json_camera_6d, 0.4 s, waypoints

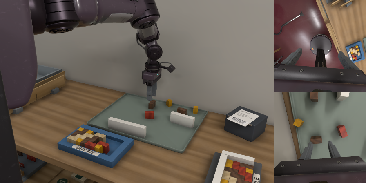R 65 19 1273, -2 92 40, -41 36 -84, 44. L -575 -135 814, -1 91 41, 85 -20 48, 110. Base. Camera 1470, 1 -91 -41
{"right": {"position": [0.065, 0.019, 1.273], "rotation": [0.913, 0.176, -0.367, -0.407, 0.360, -0.840], "gripper": 0.044}, "left": {"position": [-0.575, -0.135, 0.814], "rotation": [-0.519, -0.351, 0.779, 0.855, -0.205, 0.477], "gripper": 0.110}, "base": [0.000, 0.000, 0.000]}

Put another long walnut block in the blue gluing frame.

{"right": {"position": [0.073, 0.017, 1.286], "rotation": [0.917, 0.167, -0.363, -0.400, 0.371, -0.838], "gripper": 0.044}, "left": {"position": [-0.576, -0.135, 0.814], "rotation": [-0.519, -0.350, 0.780, 0.855, -0.205, 0.477], "gripper": 0.110}, "base": [0.000, 0.000, 0.001]}
